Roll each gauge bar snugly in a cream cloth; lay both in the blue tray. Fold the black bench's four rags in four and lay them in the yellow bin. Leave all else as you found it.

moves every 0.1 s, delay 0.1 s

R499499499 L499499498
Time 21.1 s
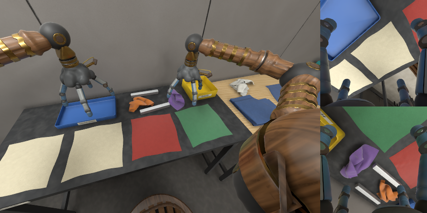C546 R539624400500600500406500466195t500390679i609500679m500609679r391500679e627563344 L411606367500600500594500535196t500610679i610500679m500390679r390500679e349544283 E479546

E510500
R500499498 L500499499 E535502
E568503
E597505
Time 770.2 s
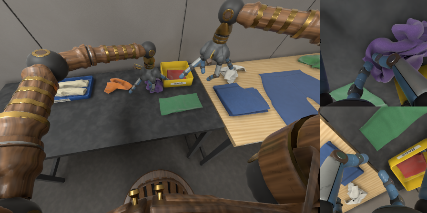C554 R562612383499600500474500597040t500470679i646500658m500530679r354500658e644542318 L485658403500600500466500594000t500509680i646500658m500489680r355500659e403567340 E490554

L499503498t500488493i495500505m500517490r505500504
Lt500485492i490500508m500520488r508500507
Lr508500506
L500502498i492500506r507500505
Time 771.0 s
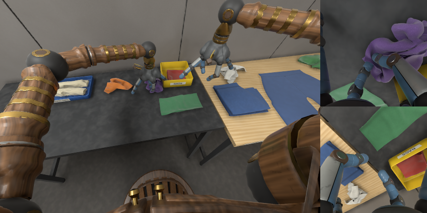C554 R562612383499600500474500597040t500470679i646500658m500530679r354500658e644542318 L485658403500600500466500594000t500509680i628500671m500489680r372500671e403567340 E490554

Li492500504r507500504
L500503498
Li495500503
Li494500502r504500502
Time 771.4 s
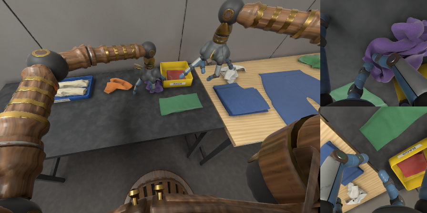C554 R562612383499600500474500597040t500470679i646500658m500530679r354500658e644542318 L485658403500600500466500594000t500508680i620500675m500489680r377500674e403567340 E490554

Li496500502r504500502
Li497500501r504500502
L500502498r504500502
hold
Lr504500501
L500503498
Lr503499501
hold
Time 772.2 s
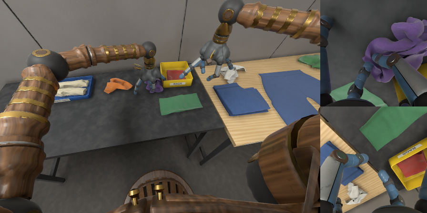C554 R562612383499600500474500597040t500470679i646500658m500530679r354500658e644542318 L485658403500600500466500594000t500508680i616500677m500489680r383501676e404567340 E490554

hold
R499499498501497501500t500505500m500495500 L500498498
R498498497501494502500 L500493498
R497497496502490504500t500501500m500498500 L500485499t500487493m500518490
R496497496503487506500t500504498i498500502m500493497r502500502 L499479499t500491495i499500500m500513493r501500501
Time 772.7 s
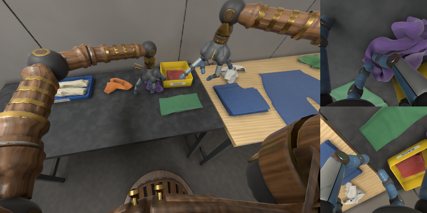C554 R562611383498600501470499595033t500474679i646500658m500527679r354500658e645543317 L485657403500600500466500594000t500508680i616500677m500489680r384500677e404566340 E490554

R496498495503485506500t500499500i501500500m500499500r499500500 L499477498t500492496i501500500m500511495r500501500
R496497495504484507500t500503499i499500501m500495498r501500501e507516493 L500476498i502500499m500511494r499500499
R496497496504484507500t500506498i496500504m500491496r505500504e508517492 L500476499r498500499
R496497496503484507500t500509496i491500507m500487494r509500507e507520494 L499475499i502500499
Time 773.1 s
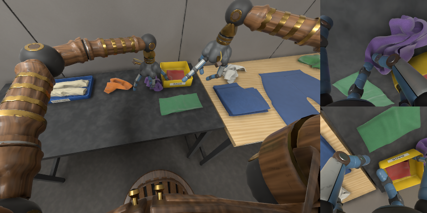C554 R560610382488599504450490586029t500475678i646500658m500523678r354500658e649549313 L486647403500600500466500594000t500509680i616500677m500489680r384500677e403561340 E490554

R495497496503483507500i490500508m500491496r509500507e505521496 L498476497r498500499
R496498496503483507500t500494503i505500495m500509504r494500495e505520495 L497476496
R496498495504484507500m500512506 L496476495500501500500
R496497495504484507500 L496477494
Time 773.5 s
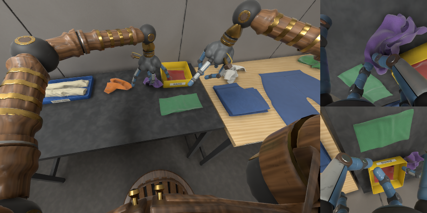C554 R558610380475597504429479567019t500479677i640500663m500518676r365500667e653560308 L485636402500600500467500594000t500508680i618500676m499489680r382500676e401554339 E490554

R496498496503484506500 L495477493500501500500
R496498497503484506500r495500496 L495477492500502500500
R495498496503484507500r495500496e500518499 L494478492
R495498496503484507500r496500496 L493477492499501500500
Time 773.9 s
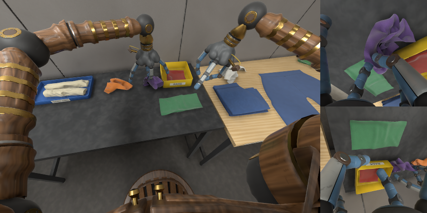C554 R556609379466594502418469549030t500475679i645500658m500524679r358500662e654567307 L483627400500600501469499595000t500508680i618500676m499489680r382500675e399549337 E490554

R495497496504484507500 L494477491499501500500e497493497
R495498497504484507500r497500497 L494478491500501500500
R495498497503484506500r497500497 L494477492500502500500t500491495i499500500m501513493r501500501
R495498497504484506500e496514504 L494477492t500492495m501511494
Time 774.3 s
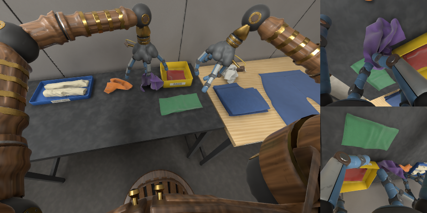C554 R554608378455589496413456522030t500475679i646500657m500524679r358500661e653577307 L480616396500600501470499596000t500508680i618500676m499489680r382500675e395542334 E490554

R493498496506485507500e498516500 L494479491499501500500
R492498495509487507500r497500497 L494477492500501500500i501500500
R490499494511489508500 L494477491500501500500r499500500
R489499494512491508500r497500497 L493478491499501500500
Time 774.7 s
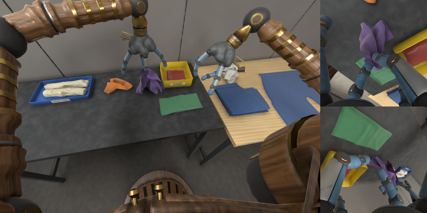C554 R552607377448585494415448500030t500475679i646500657m500524679r359500662e653583306 L479607393500600501472500596000t500509680i617500676m499490680r383500676e393539333 E490554

R488500495513491508500r497500497 L493478491499502500500r499500499
R488500495513490509500r497500497 L493479490
R488500495513490509500r497500497e496528491 L492479489500501499500
R488500495513491508500r497500497e495526491 L492479488500501498500
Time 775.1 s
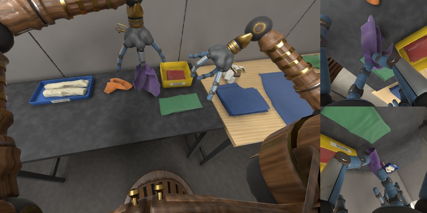C554 R546607375437578502424440476030t500475679i646500657m500524679r361500664e652596302 L476598390500600500474500597000t500509680i618500676m499490680r382500676e390533330 E490554

R488501495513491508500e493528492 L490480488500501497500
R488501496513491509500r495500496 L490481487501501496500
R488501496512490509500r494500495 L490483486501501496500t500491495m501512493
R488500495512490508500 L489482486501501496500t500492496m501511494
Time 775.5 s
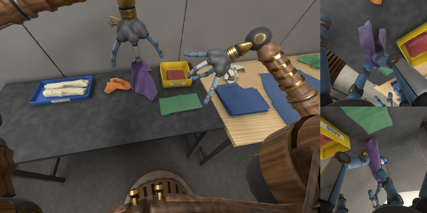C554 R541608374427568507437438453030t500475679i646500657m500524679r363500665e650608297 L472589385505600501476500597000t500509680i618500676m499490680r381500675e383530325 E490554

R488501495513491508500r495500496 L489483485500501496500r501500501
R488501496513491508500r495500496 L489483484500501496500
R488501496513490508500r495500496e486525495 L489483485500501496500
R487501496513490508500r497500497e486523496 L489483485500502495500
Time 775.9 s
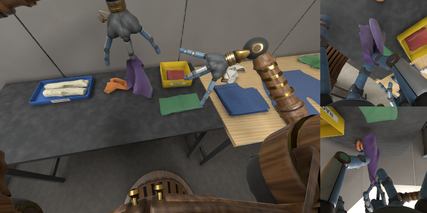C554 R536608373419557508453443433030t500475679i646500657m500524679r357500660e644621294 L468581379511599503477500597000t500509680i618500676m499489680r382500676e375528319 E490554

R488501496512491509500 L489483485501501495500t500491495i499500500m501513493r501500500
R488501496512491509500 L489483485501501496500m501512493
R488500496513490508500 L489483485500501496500t500492496m501511494
R488501496513490508500 L489483485500501496500
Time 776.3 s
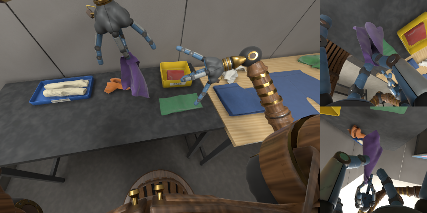C554 R530608371410543504474455415030t500475679i646500657m500524679r354500658e635635292 L463573372518598504480500598000t500508680i617500676m499489680r383500676e366528311 E490554

R487501497513490508500 L489483485500501495500t500491495m501513493
R487501497513490508500e483515503 L489483485501501495500t500492496m501511494
R487500496512491508500 L489483485501501496500t500491495m501513493
R488500496512491508500 L489483485500502496500t500492496m501511494
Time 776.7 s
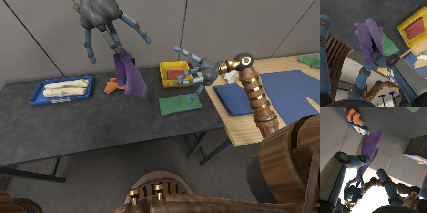C554 R524608370405532497493471404030t500475679i646500657m500524679r354500658e627643292 L459566366525597505481500598000t500508680i617500676m499489680r383500676e359528304 E490554

R488501496513490508500 L489483485500502496500i501500500r499500500e489506490
R488502497512490508500 L489484486500501496500t500491495i500500501m501513493e489507490
R489500497510492507500 L491486487500501496500i499500500r501500500e491506492
R491500498509494506500 L493488489500501497500m501512494
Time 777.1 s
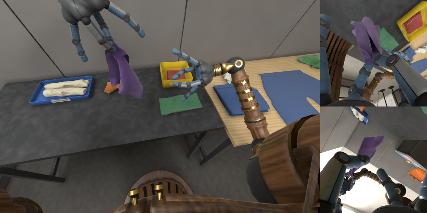C554 R520608369403522489508488401030t500475679i646500657m500524679r354500658e621647294 L455559361530595506483500598000t500508680i618500676m499489680r382500676e355529300 E490554

R494500497507495504500 L495491492500501498500t500492496
R496500498504497503500 L497494494500500499500i501500500r499500500
L498496496500500499500i502500500r498500500
Lt500491495
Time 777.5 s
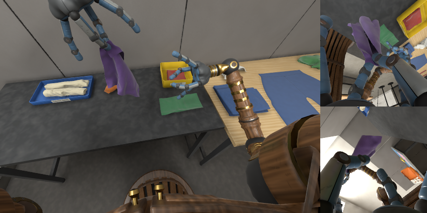C554 R517609368403517484516499401030t500475679i646500657m500524679r354500658e617649295 L453555358533594506483500599000t500508680i617500676m499489680r383500676e352530297 E490554

R500499499500500500500 Lr499500500
hold
hold
hold
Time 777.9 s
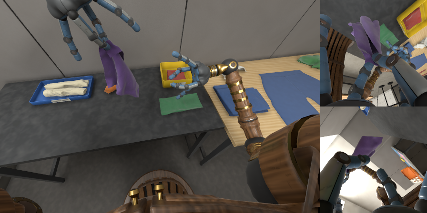C554 R517609368403517484516500401030t500475679i646500657m500524679r354500658e617649295 L453555357534594505484500599000t500508680i618500676m499489680r381500676e352530297 E490554

L501500499
R501500499 Li500500499
hold
hold
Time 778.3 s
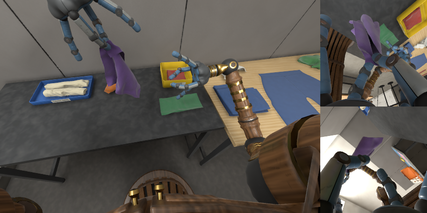C554 R517609368403517484516500401030t500475679i646500657m500524679r354500658e617650295 L453555358534594505484500599000t500508680i618500676m499489680r381500676e352530297 E490554

Li501500500
hold
hold
hold
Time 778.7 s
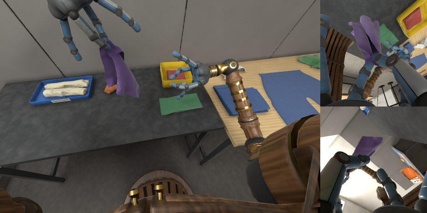C554 R517609368403517484516500401030t500475679i646500657m500524679r354500658e617650295 L453555358534594505484500599000t500508680i619500675m499489680r381500676e352530297 E490554

hold
hold
hold
hold
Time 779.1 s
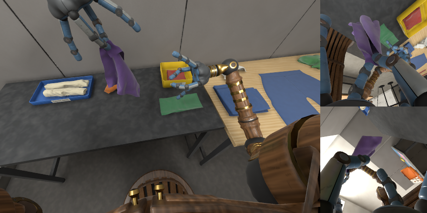C554 R517609368403517484516500401030t500475679i646500657m500524679r354500658e617650295 L453555358534594505484500599000t500508680i619500676m499489680r381500676e352530297 E490554

hold
hold
hold
hold
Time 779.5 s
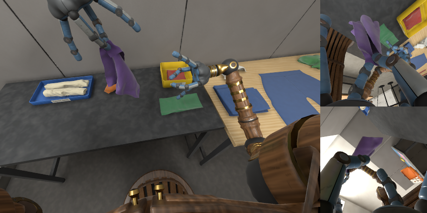C554 R517609368403517484516500401030t500475679i646500657m500524679r354500658e617650295 L453555358534594505484500599000t500508680i619500676m499489680r381500676e352530297 E490554

R499499498 L500499498502503500500
R498498498 L500499498503507501500
R497498499 L499500498504511501500
R497498499 L500500499505513501500t500490494i499500500m501514492r501500500
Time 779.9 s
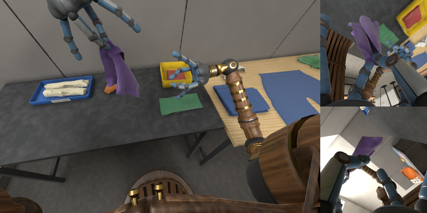C554 R517609368403517484516500401030t500475679i646500657m500524679r354500658e617650295 L453555357534594506489498599000t500508680i619500676m499489680r381500676e352531298 E490554

R496498499 L500500499505515501500t500489494i498500501m501516491
R495498498 L500499499506517501500t500487493i498500501m501518490r502500500
R495498498 L500499499506517501500t500486492i498500501m501519489r502500501
R496498499e502496504 L500499498506517501500t500485491m501521487
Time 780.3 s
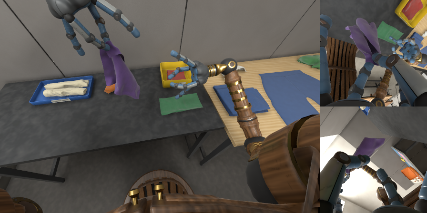C554 R515608368403517484516500401030t500475679i646500657m500524679r354500658e616649296 L453555357534594506516488598000t500508680i617500676m499490680r383500676e353536301 E490554

R496498499 L500500498506517501500t500484490m501522486
R496498499 L500500499506516501500
R495498498 L499499499506516501500
R495498498 L499499498506517501500t500484491
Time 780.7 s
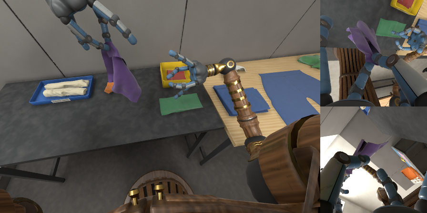C554 R513607368403517484516500401030t500475679i646500657m500524679r354500658e617649297 L453556357534594506537481591000t500508680i616500677m499490680r384500677e353539303 E490554

R495499498 L500499498506517501500e500500500
R496498499 L500499499506517501500e500495498
R496498499 L500499498506517501500
R496498499 L500500498507517501500
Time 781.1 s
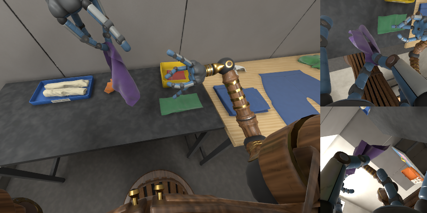C554 R511607368403517484516500401030t500475679i646500657m500524679r354500658e616649298 L453555357534594505560474576000t500508680i616500677m499490680r384500677e353539303 E490554

R495498499 L500500499507517501500e501503502
R495498498 L500499499506516501500e499492496
R496498498 L500499499506516501500
R496497498 L500499498506517501500
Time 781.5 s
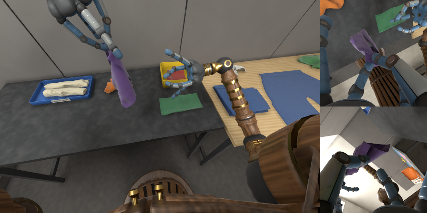C554 R509606368403517484516500401030t500475679i646500657m500524679r354500658e616649299 L453555357534594506578469554000t500508680i616500677m498490680r384500677e353539303 E490554

R495498499 L500500499506517501500
R495498499 L500499499506517501500e500497499
R496498498 L499499499506517501500e498490494
R496498498 L499499498506516501500
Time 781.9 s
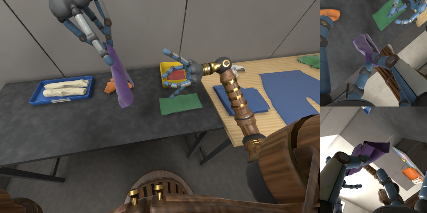C554 R507606368403517484516500401030t500475679i646500657m500524679r354500658e615648300 L453555357534594505590466529000t500508680i616500677m498490680r384500677e354540304 E490554

R495498498 L500499498506516501500
R495498499 L500499499506517501500e503507506
R496498499 L500500499506517501500e500495498
R496498499 L500500498506517501500e499493496
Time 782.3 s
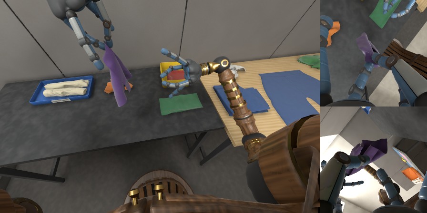C554 R505605368403517484516500401030t500475679i646500657m500524679r354500658e615648301 L453555357534594505594466498000t500508680i616500677m498490680r384500677e354540303 E490554

R496498498 L500499498507517501500
R496498499 L500499499507517501500
R495498499 L500499499506517501500
R495498499 L500499499506516501500e501500501
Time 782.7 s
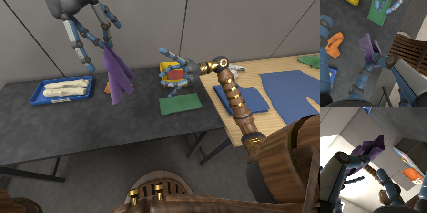C554 R503604368403517484516500401030t500475679i646500657m500524679r354500658e614648302 L453555357534594506590469469000t500508680i616500677m498490680r384500677e354542305 E490554

R496498498 L500499499506516501500e498492495
R496497498 L500499498506517501500
R496498498 L500499498506517501500
R496499499 L500500499506517501500e502507505
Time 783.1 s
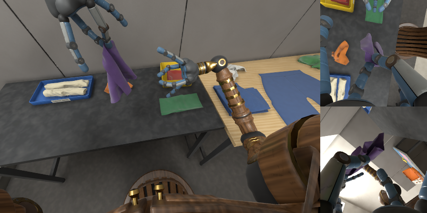C554 R501604368403517484516500401030t500475679i646500657m500524679r354500658e614648303 L453555357534594506579475444000t500508680i616500677m498490680r384500677e354541304 E490554

R496498499 L500500499506517501500e499495497
R495498499 L500499498506516501500e499493496
R495498498 L499499498506516501500
R496498498 L500499499506517501500
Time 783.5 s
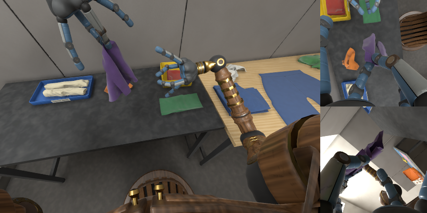C554 R499603368403517484516500401030t500475679i646500657m500524679r354500658e613647304 L453555357534594506565481426000t500508680i616500677m498490680r384500677e353539303 E490554

R496498499e501495504 L500500499506517501500e502503504
R496498499 L500499499506517501500e499492496
R496498499 L500499498506517501500
R496498498 L500499498506516501500
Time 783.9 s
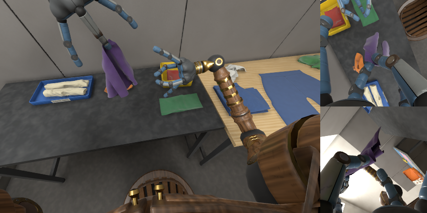C554 R498603367403517484516500401030t500475679i646500657m500524679r354500658e614647304 L453555357534594505543490410000t500508680i616500677m498490680r384500677e353540303 E490554

R496498499 L500499499506514501500e502506505
R497498499 L500500499505512501500
L500500498503508501500e501500501
R499499498 L500499498502505501500e500495498
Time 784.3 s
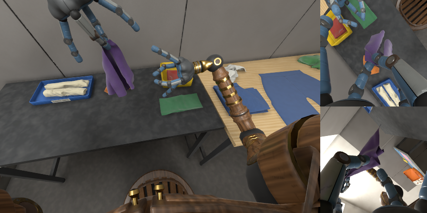C554 R496603368403517484516500401030t500475679i646500657m500524679r354500658e613647305 L453556357534594506522498402000t500508680i616500677m498490680r384500677e354542305 E490554

L500498499501503500500t500486492i499500500m502519489r501500500
R499499499 L500499499t500490494m502514492
Lt500492495m502512493r499500500
Li502500499r498500499
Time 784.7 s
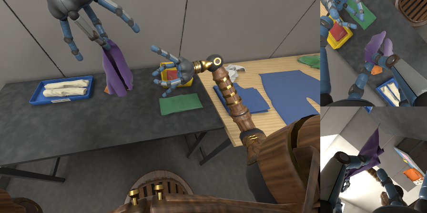C554 R495602367403517484516500401030t500475679i646500657m500524679r354500658e613646306 L453555357534594506516500401000t500508680i615500677m499490680r385500677e354541304 E490554

Lt500491495i503500499r498500499
Lr498500499
hold
Li501500500
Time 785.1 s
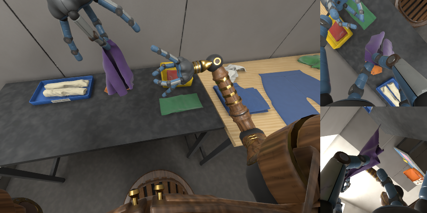C554 R495602368403517484516500401030t500475679i646500657m500524679r354500658e613646306 L453555357534594505517500401000t500508680i618500676m499490680r383500676e354541304 E490554

hold
hold
hold
hold
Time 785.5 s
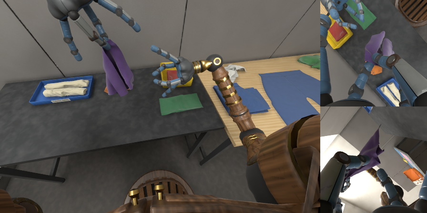C554 R495602368403517484516500401030t500475679i646500657m500524679r354500658e613646306 L453555357534594505517500401000t500508680i619500676m499489680r382500676e354541304 E490554

hold
hold
hold
hold
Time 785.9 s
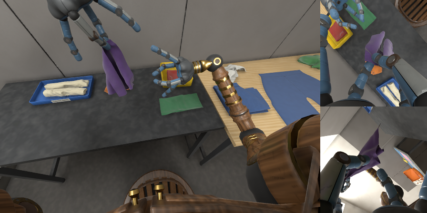C554 R495602368403517484516500401030t500475679i646500657m500524679r354500658e613646306 L453555357534594505517500401000t500508680i619500676m499489680r382500676e354541304 E490554

hold
hold
hold
hold
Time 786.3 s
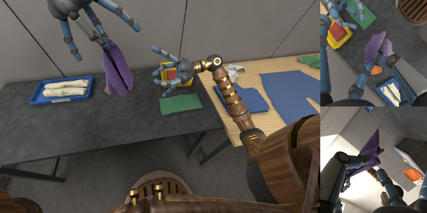C554 R495602368403517484516500401030t500475679i646500657m500524679r354500658e613646306 L453555357534594505517500401000t500508680i619500676m499489680r382500676e354541304 E490554

hold
hold
hold
hold
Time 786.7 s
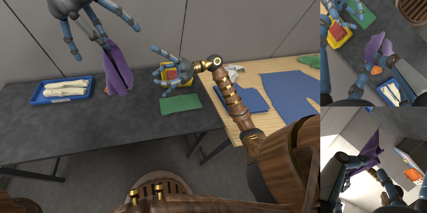C554 R495602368403517484516500401030t500475679i646500657m500524679r354500658e613646306 L453555357534594505517500401000t500508680i619500676m499489680r382500676e354541304 E490554

hold
hold
R499499498500499500500 L500499499500503500500
R498498498500498500500 L500499501500505500500
R496498498500498500500 L499500503500507500500e504501505
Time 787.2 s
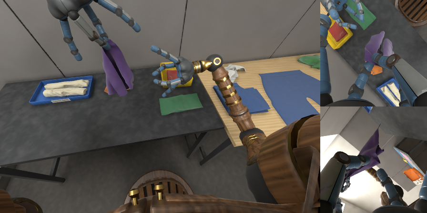C554 R495602367403517483517500402030t500475679i646500657m500524679r354500658e613646307 L453555358534594504514500401000t500508680i619500676m499489680r382500676e354541305 E490554

R495497497500498501500 L499500503500510500500e503493501
R494497496500497501500 L499499503501511500500i499500500m501513493e503490500
R494496496500497501500 L499499503501511500500t500489494i498500501m501515492r501500500e505493503
R493496496500497501500 L499499504500512500500t500488493m501517490r502500501e506493504
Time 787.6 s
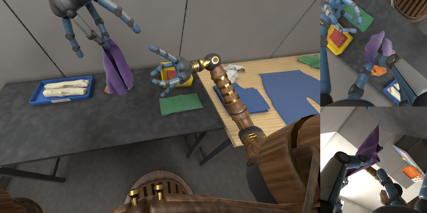C554 R493601366403516480521500402030t500475679i646500657m500524679r354500658e612645308 L453555359534594500501500400000t500508680i618500676m499489680r382500676e355539305 E490554

R493497497500497501500 L500499505500512500500t500487492i498500501m501519489e506491503
R494496497500497501500 L500499505500512500500t500485492m501520488e507495506
R494496496500497501500 L500500504500512500500t500484491m501522487
R494497497500497501500 L499499504501512500500r501500500
